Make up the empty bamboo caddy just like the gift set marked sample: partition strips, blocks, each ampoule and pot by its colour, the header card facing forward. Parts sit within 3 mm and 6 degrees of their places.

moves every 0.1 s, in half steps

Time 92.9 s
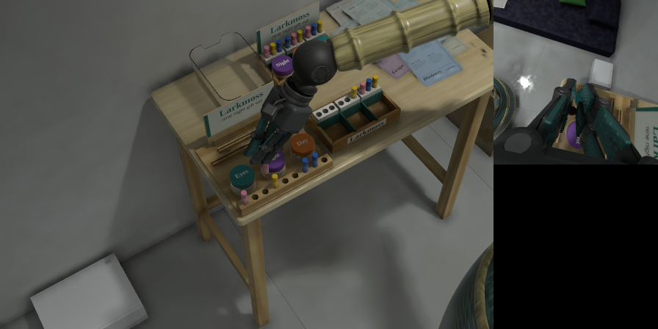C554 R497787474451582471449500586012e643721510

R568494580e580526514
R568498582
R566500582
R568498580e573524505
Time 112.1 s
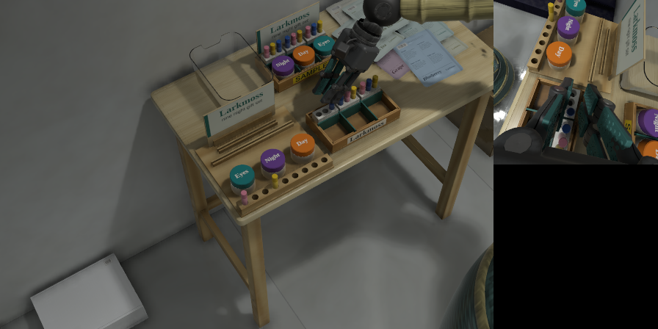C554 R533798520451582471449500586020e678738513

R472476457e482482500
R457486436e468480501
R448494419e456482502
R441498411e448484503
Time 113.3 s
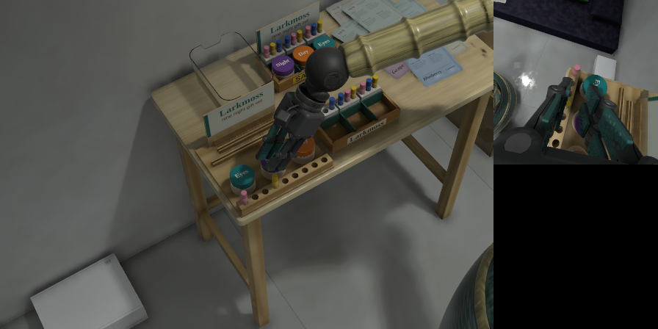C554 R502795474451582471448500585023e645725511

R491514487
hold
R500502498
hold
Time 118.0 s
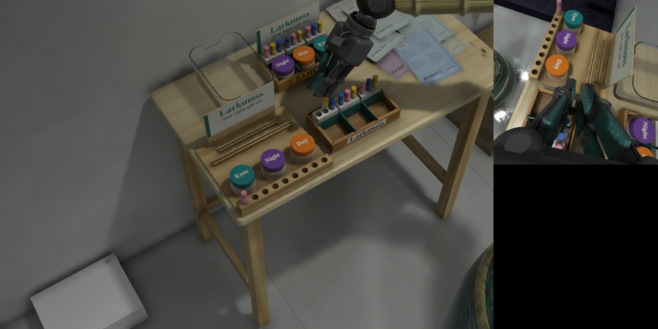C554 R530792519451582470448500585012e675736513

hold
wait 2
R500510500500502500500
R500518500
R498516500
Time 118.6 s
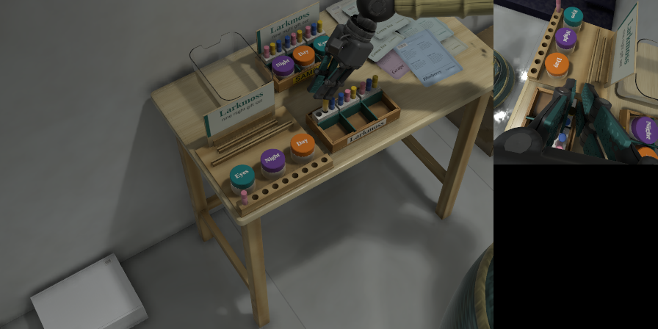C554 R530794519451582471449500586012e676736513

R498510500
R500510498
R500514498
R500520500
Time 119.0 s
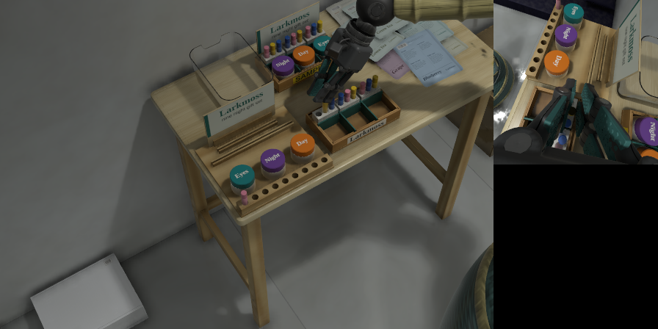C554 R530797519451582471449500586012e675737513

R500524500
R500524500e498518502
R500520498
R500512500
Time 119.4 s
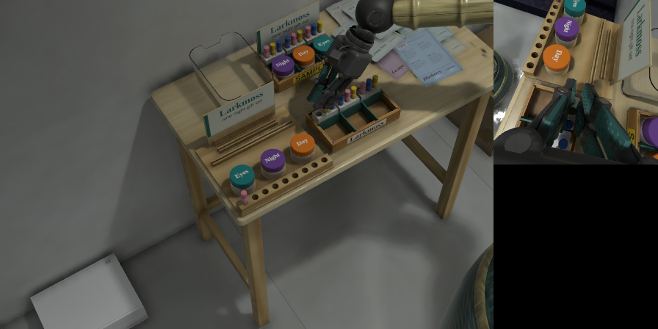C554 R530802519451582471449500586012e675740513

hold
hold
R500500498500500500510
R500500498498500500508
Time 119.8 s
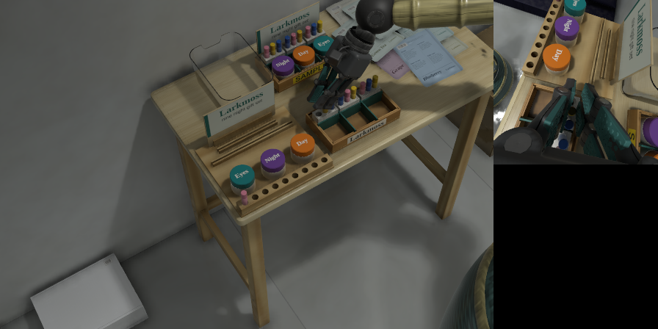C554 R530802519451582471449500586012e675740513

hold
hold
R500496500
R500484500
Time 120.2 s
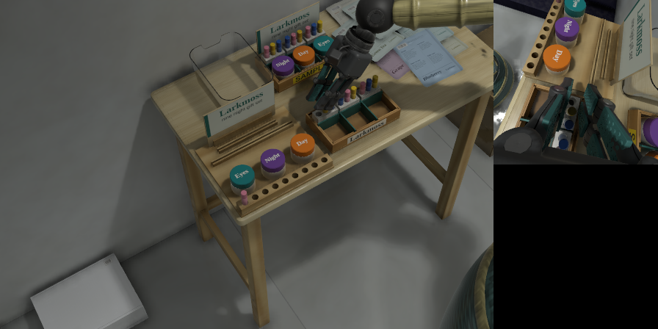C554 R530802519451582470449501586020e675741513

R498470498
R486466483502500498503
R475472466
R456482446500500500500e466486501
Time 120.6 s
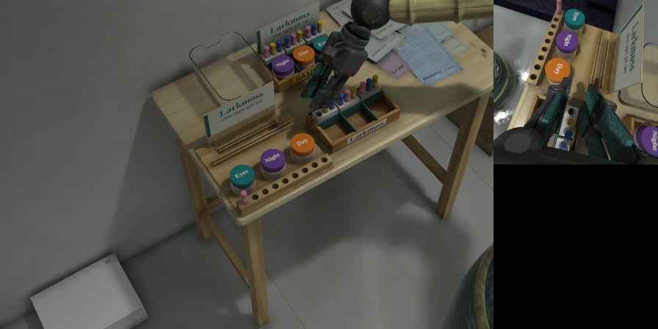C554 R526795514451582471449500586023e673735513

R443490429e454490503
R435498418e444486502
R433498414e438478498
R433498414e431480497
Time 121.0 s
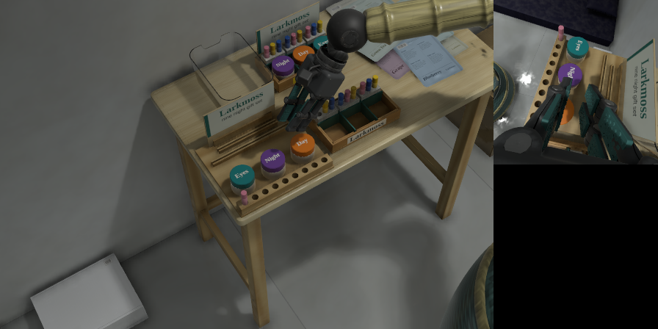C554 R512794496451582470449501586023e661732513

R433498416e431482495
R433500414500498502500
R433500414
R433500414e422478486
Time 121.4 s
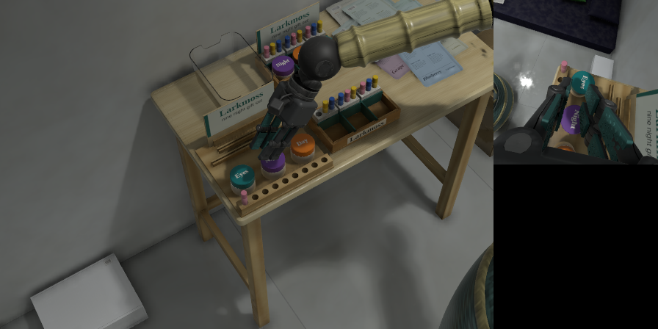C554 R497794478451582470448500585023e644727511

R435500416e422482484
R442502423e430484483
R449506435e436486482
R468514457e457496488
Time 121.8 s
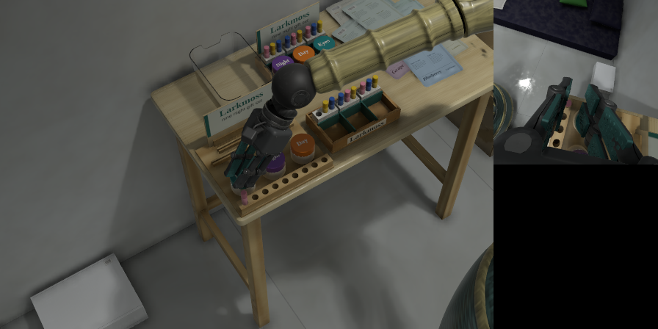C554 R486795463451582470448500585023e628724508

R484516480e477502494
R495510492e492506499
hold
R500500500
hold
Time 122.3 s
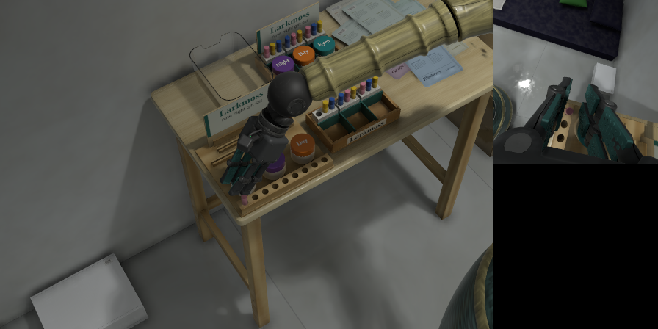C554 R484798461451582470448500585023e625724507

R500502500
R500510500
R500520500
R500528500
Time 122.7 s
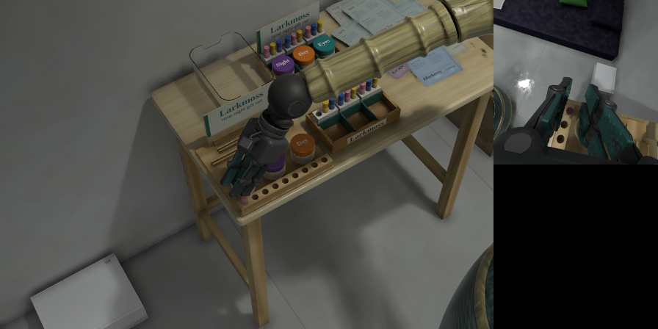C554 R483799461451582470448500585023e625725507

R500530500
R500524500
R500518500
hold
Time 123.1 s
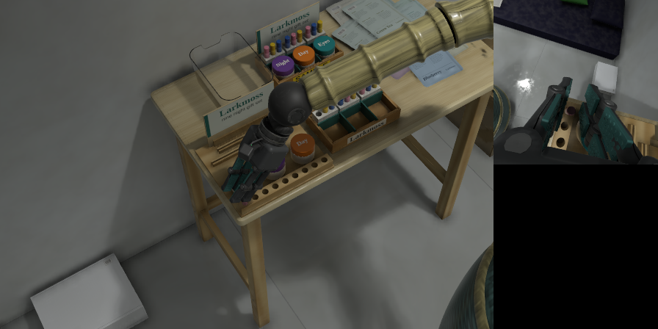C554 R484805461451582470448500585023e624727507

hold
R500500498500500500485
hold
hold
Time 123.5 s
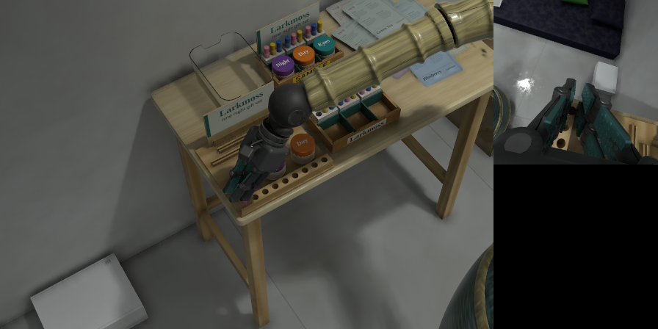C554 R484806461451582470448500585012e624727507

hold
R500498500
R500486500500500500496e504500502
R500472500e504494500
R500464500e504486498
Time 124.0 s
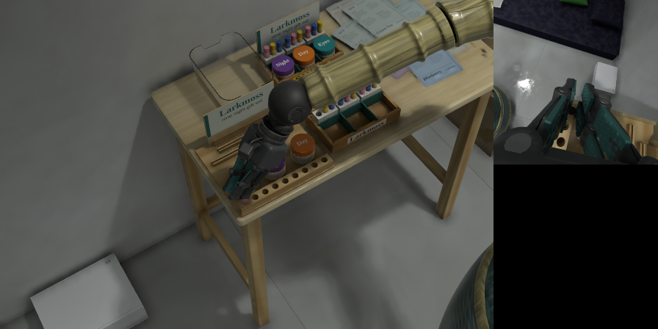C554 R483804461451582470448500586012e624727507

R502460504e508480497
R512456515e520484502
R523454532e537488506
R539462552e556498513
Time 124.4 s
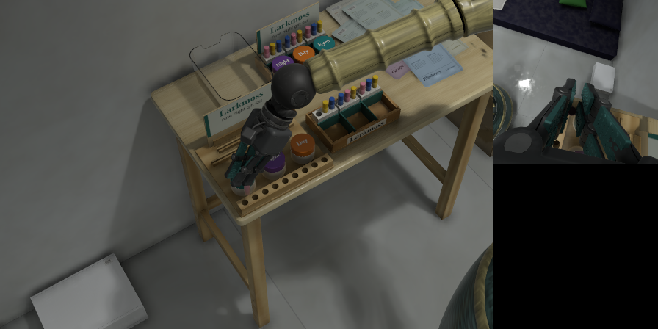C554 R486793464451582470448500586012e629723508

R551474569e570510517
R558486579e572516517
R561494582e572520515
R560498580e572522513
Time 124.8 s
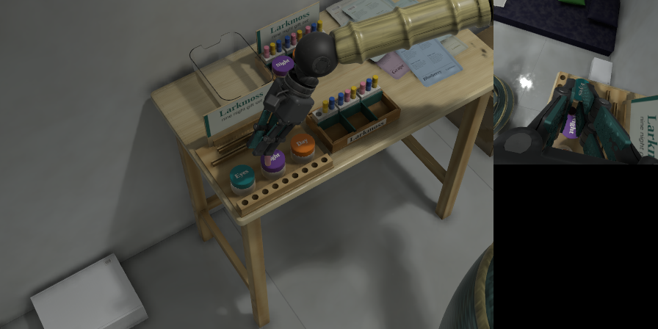C554 R498790480450582470448500586012e645726511

R563498582e571522511
R563498582e565518508
R561496582e563520506
R560498580e557516502
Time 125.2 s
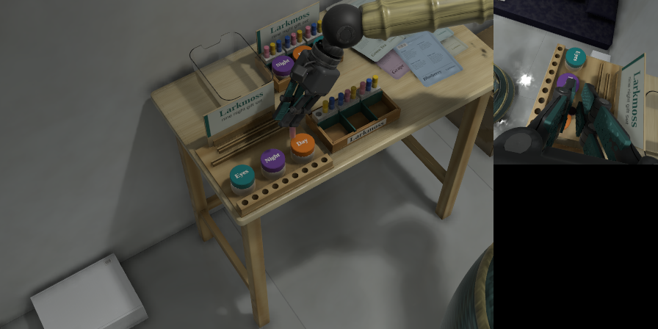C554 R512789499450582470448500586012e660730513

R558498579e554514501
R553500571e546518501
R544504558e536514500
R528510537502502498500e522510500
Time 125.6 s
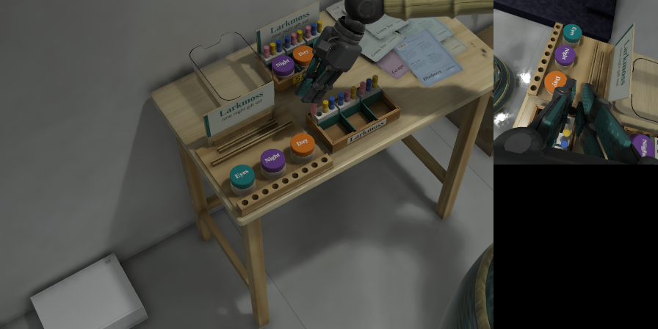C554 R523789512451582470448500585012e671734513

R514514519
R503512506
R500508502
hold
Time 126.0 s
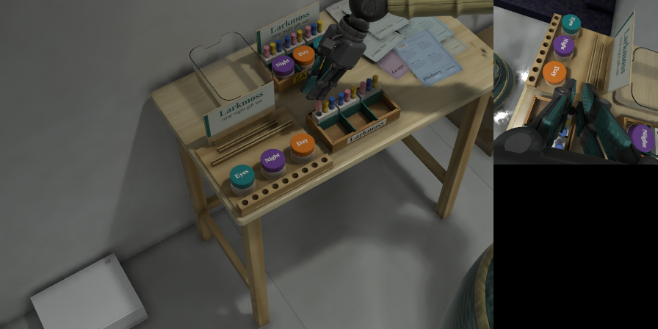C554 R526792517451582471449500586012e672735513

hold
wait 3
R498500498
hold
R500500498
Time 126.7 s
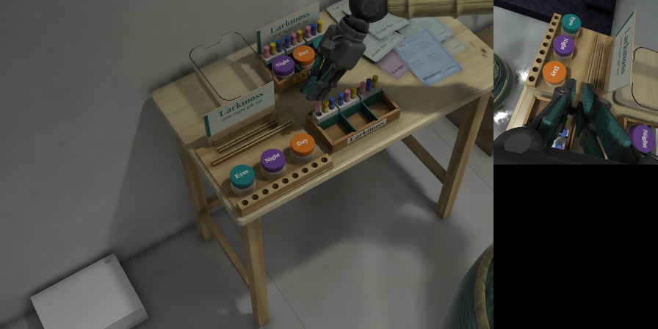C554 R526792516451582471449500586012e672735513

hold
hold
R500508500498500500500
R500516500
R500518500
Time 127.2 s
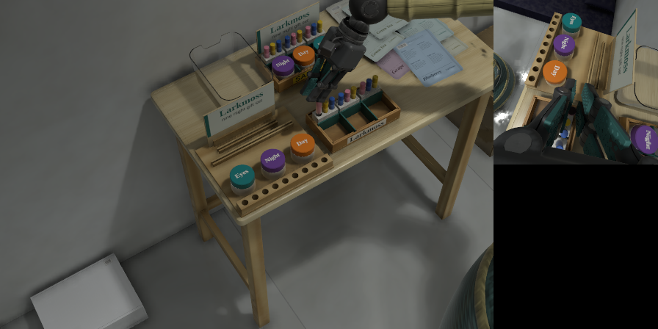C554 R526794516451582470449501586012e672736513

R498512500
R500510498
R500512498
R500518500
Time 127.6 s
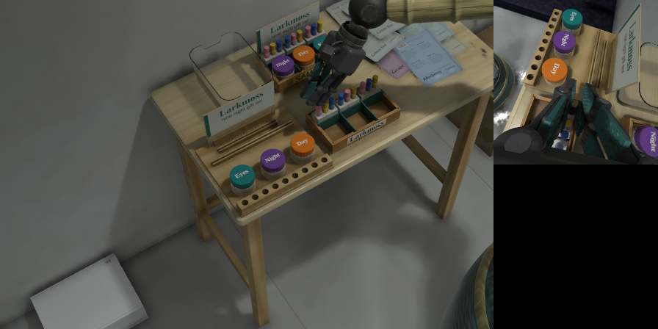C554 R526796516451582470449501586012e672737513

R500524500
R500526500
R500522500
R500512500
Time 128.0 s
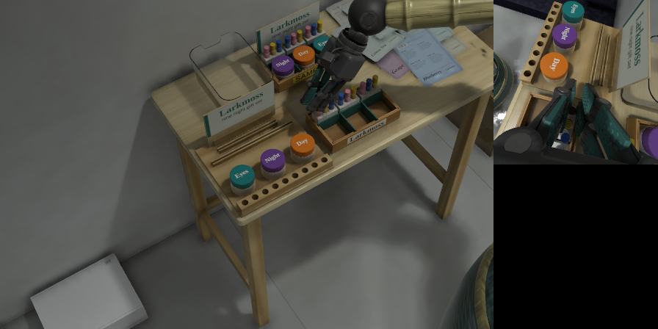C554 R526802517451582470449501586012e671739514

hold
hold
R500500498500500500510
R500500498500500500508
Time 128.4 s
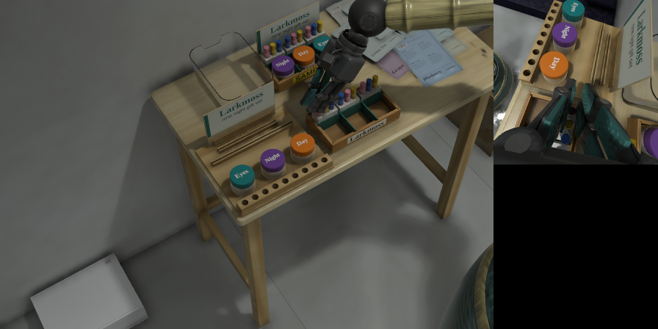C554 R526802516451582470449501586018e672740514

hold
hold
R498496500
R498484500e500500500
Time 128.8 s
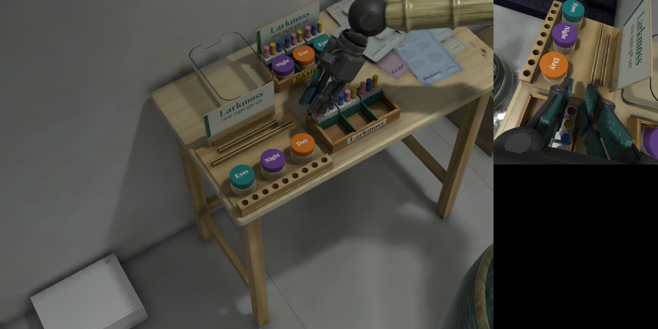C554 R526801516451582470449501586020e671739514

R498472498500502498540e504490498
R495472492499514494540e496472496
R488478485497528488540
R482486480496534484500
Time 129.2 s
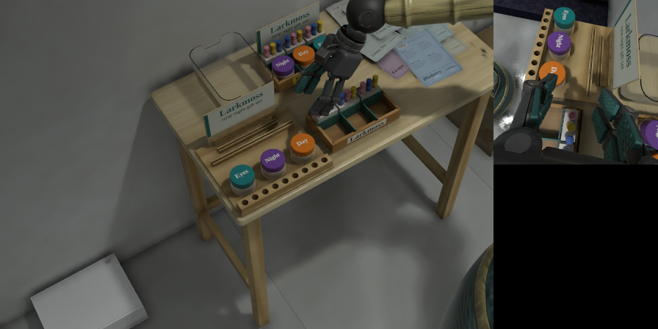C554 R524796514452584475462505592063e670734513

R479494476496534484500
R477498474496534484500
R479502474496534484500
R479502476498534484500e456448486
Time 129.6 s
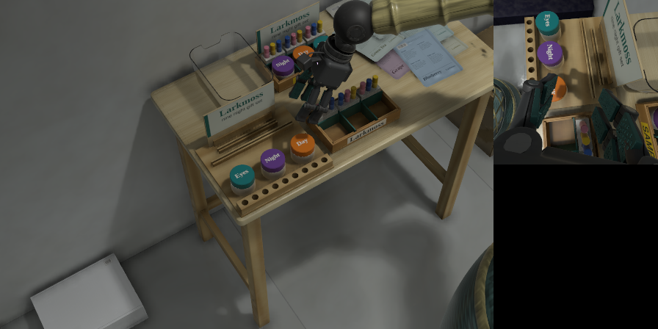C554 R520796510456588484484510598063e662721511

R479504474498534484500
R479504476496534484500
R479504476497534486500
R479504474499532486500e446454479
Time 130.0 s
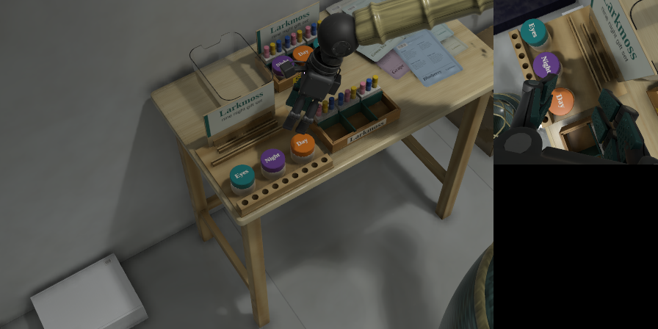C554 R515797504464593493515513598063e652710507

R479504474498532484500e443458478
R479506474496534484500e441460476
R479506474496534484500e441462474
R479504474496534484500e439464472
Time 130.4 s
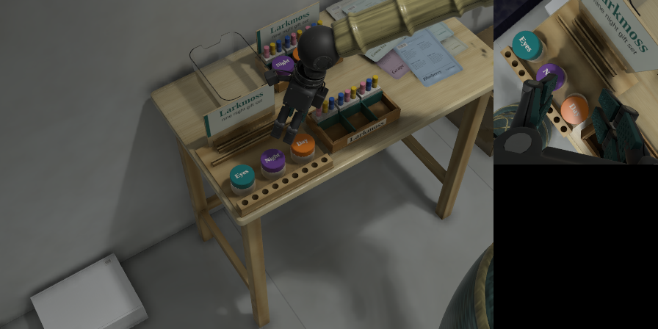C554 R510798498474597498540513591063e639701502

R479504476496534484500e439468472
R479504474496534484500e439470470
R481504474498534484500e439474470
R481506474498532484500
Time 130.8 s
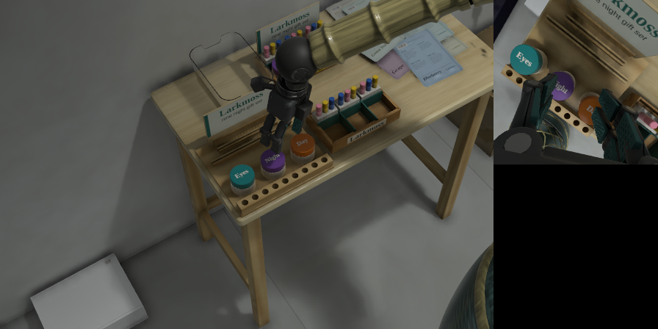C554 R506799492485599501563509577063e626695495

R479506476496532484500
R479508474497534486500
R481512474497534486500
R486516481499528488500e454502481
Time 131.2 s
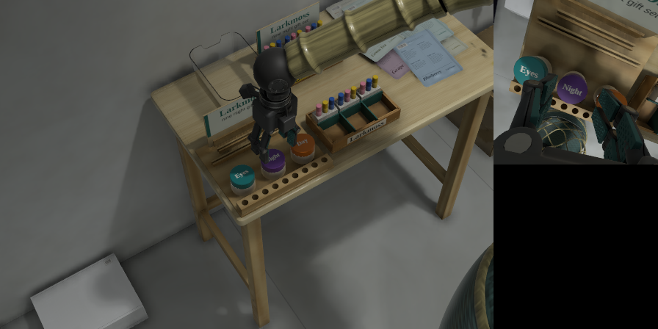C554 R502802487496600501581503558063e613692489

R491518489499522490500
R496512496497512494500
hold
hold
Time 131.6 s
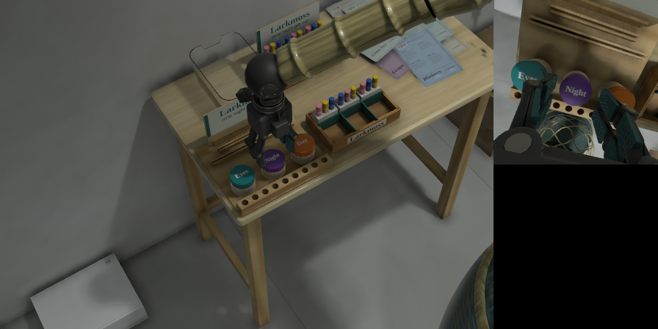C554 R501804486500600500585500552063e609693487

R500510498
R500522498502500500500
R500530498
R500530500
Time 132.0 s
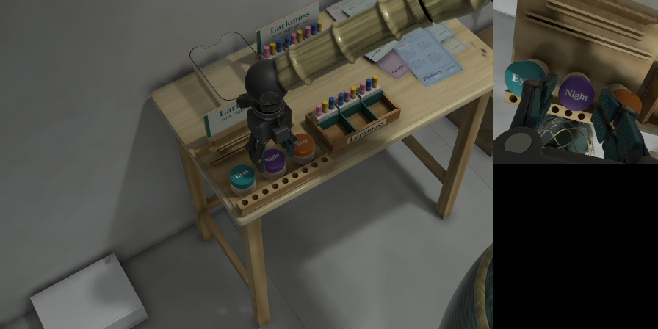C554 R501808486500600500585500552063e607694487

R502524500
R502518500
R500508500
Re503508506
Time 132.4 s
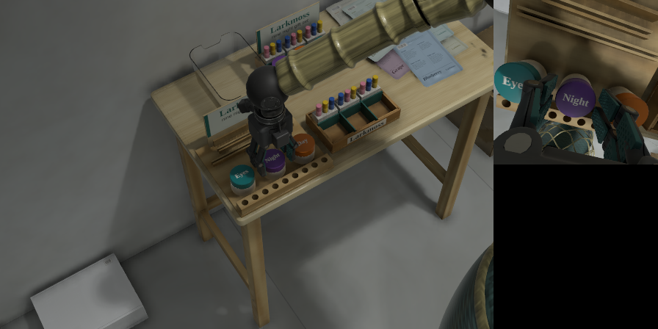C554 R501812486500600501585500552063e606696488

hold
R500500498500500500485
hold
R500500500
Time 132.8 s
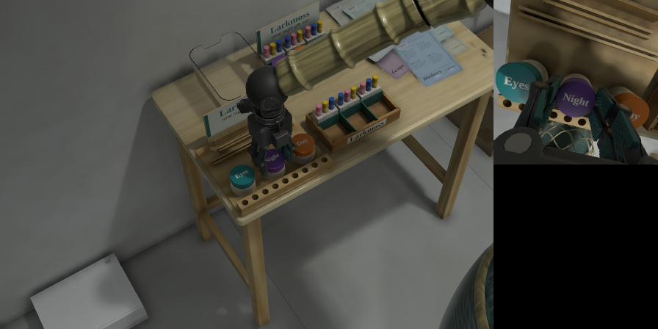C554 R501812486500600501585500552052e606696488

hold
hold
R500500500500500500494
R500492500
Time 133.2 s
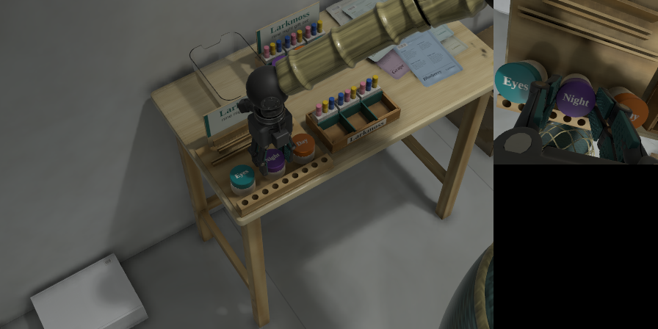C554 R501812486500600500585500552052e606696488

R500478500
R504456502
R513436507
R528430517e546468501
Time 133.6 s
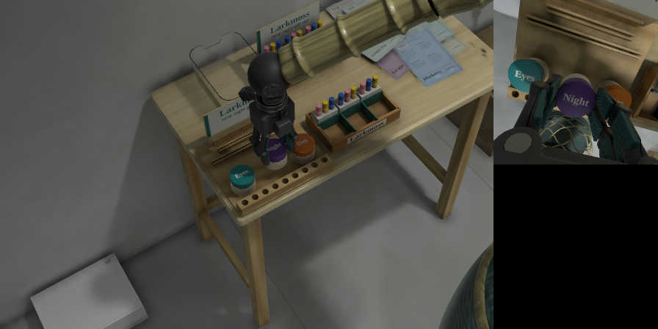C554 R503801487500600501585500552052e609691487

R547438531e563474512
R567458544e574478517
R582478552e580484520
R588494557e583494522
